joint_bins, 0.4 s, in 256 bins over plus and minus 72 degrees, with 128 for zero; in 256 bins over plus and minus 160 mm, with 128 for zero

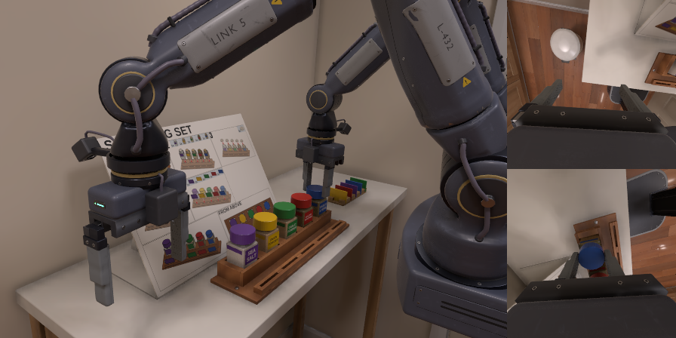R joints -60 52 -48 108 26 43 105, 410 -47 100, 0 0 -100, -97 23 0, 48. L joints 8 28 -42 87 4 57 -46, 398 516 157, 0 0 -100, 0 -100 0, 110. Torso joints 577. Base. Camera 59 808 427, 51 -81 -29, -84 -54 3

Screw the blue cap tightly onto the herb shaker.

119 137 114 128 147 134 179 92 128 128 128 128 128 128 128 255 128 128 128 128
